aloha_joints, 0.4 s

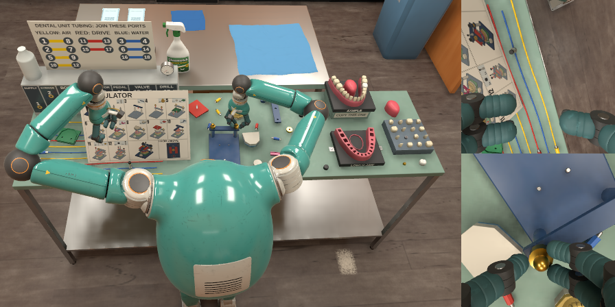R joints 84 59 -58 109 -91 97 -167, 449 -168 99, 0 0 -100, 59 81 0, 15, tips 0 -17 146, 12 15 147, -12 15 147. L joints 117 106 -64 124 -53 109 -152, 289 331 310, 0 0 -100, -91 41 0, 32, tips 0 25 129, 12 -24 130, -12 -24 130. Torso joints 462. Base. Camera -617 119 1387, 57 -15 -81, -17 -98 6
[2.038, 1.850, -1.122, 2.170, -0.925, 1.894, -2.661, 0.25, 0.000, 0.025, 0.129, 0.012, -0.024, 0.130, -0.012, -0.024, 0.130, 1.472, 1.036, -1.012, 1.905, -1.583, 1.692, -2.911, 0.12, 0.000, -0.017, 0.146, 0.012, 0.015, 0.147, -0.012, 0.015, 0.147, 0.462, 0.000, 0.000, 0.000]

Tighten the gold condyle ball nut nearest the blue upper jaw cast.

[2.038, 1.849, -1.122, 2.169, -0.925, 1.895, -2.661, 0.25, 0.000, 0.025, 0.129, 0.012, -0.024, 0.130, -0.012, -0.024, 0.130, 1.472, 1.035, -1.010, 1.904, -1.583, 1.693, -2.803, 0.00, 0.000, -0.009, 0.144, 0.012, 0.009, 0.145, -0.012, 0.009, 0.145, 0.462, 0.000, 0.000, 0.000]
